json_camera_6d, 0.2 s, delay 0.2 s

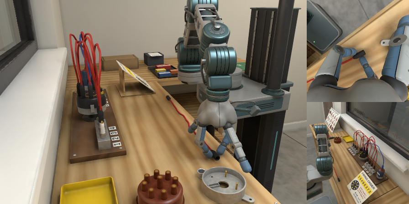R 176 141 754, 3 94 33, -90 17 -39, 19, tips 0 -19 157, 124 0 138, 0 19 157, -124 0 138. Base. Camera 1283, -2 -93 -36
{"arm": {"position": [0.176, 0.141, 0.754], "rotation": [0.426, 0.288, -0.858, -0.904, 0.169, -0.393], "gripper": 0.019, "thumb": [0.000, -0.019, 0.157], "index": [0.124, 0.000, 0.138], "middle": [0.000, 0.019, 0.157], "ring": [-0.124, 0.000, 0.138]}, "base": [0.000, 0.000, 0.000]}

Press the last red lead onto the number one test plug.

{"arm": {"position": [0.176, 0.143, 0.755], "rotation": [0.426, 0.288, -0.858, -0.904, 0.169, -0.393], "gripper": 0.000, "thumb": [0.000, -0.013, 0.156], "index": [0.124, 0.000, 0.139], "middle": [0.000, 0.013, 0.156], "ring": [-0.123, 0.000, 0.139]}, "base": [0.000, 0.000, 0.000]}
